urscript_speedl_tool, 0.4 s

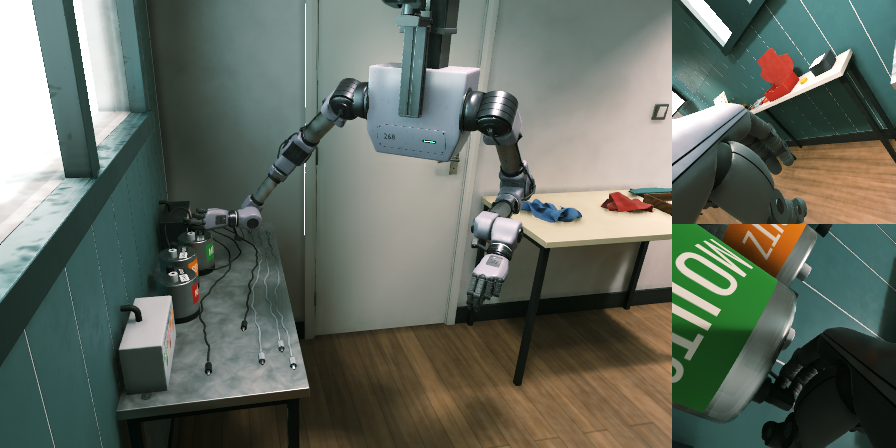R -518 696 1677, -95 1 31, -31 -18 -93, 32, tips 15 23 124, 23 71 125, 5 70 125, -11 40 66, -27 38 60. L 386 676 1108, -15 95 -28, 55 32 77, 34, tips 15 -23 124, 23 -72 125, 5 -72 125, -11 -40 66, -27 -38 60. Base. Camera 878, 1 38 92, 100 -3 0

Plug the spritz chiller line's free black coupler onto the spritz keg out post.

speedl(in_tool([-0.014, 0.003, -0.119, 0.07, 0.10, 0.04]), a=5) # right
rq_move(151) # right
set_thumb([0.000, -0.005, 0.000]) # right
set_index([0.000, 0.004, 0.000]) # right
set_middle([0.000, 0.005, 0.000]) # right
set_ring([0.000, 0.000, 0.000]) # right
set_little([0.000, 0.000, 0.000]) # right
speedl(in_tool([0.000, 0.000, 0.000, 0.00, 0.00, 0.00]), a=5) # left
rq_move(164) # left
set_thumb([0.000, 0.000, 0.000]) # left
set_index([0.000, 0.000, 0.000]) # left
set_middle([0.000, 0.000, 0.000]) # left
set_ring([0.000, 0.000, 0.000]) # left
set_little([0.000, 0.000, 0.000]) # left
set_base([0.000, 0.000, 0.000])
